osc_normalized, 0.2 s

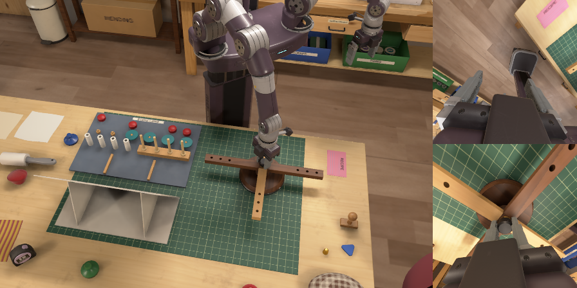R 440 -145 99, -1 0 -100, -98 -22 1, 31. L 285 345 313, 0 0 -100, 0 -100 0, 94. Base. Camera 1168 -665 1311, -57 25 -78, 42 91 -1

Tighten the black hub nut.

[0.000, 0.000, 0.000, -0.002, 0.002, -0.663, 1.00, 0.000, 0.000, 0.000, 0.000, 0.000, 0.000, -1.00, 0.000, 0.000, 0.000]
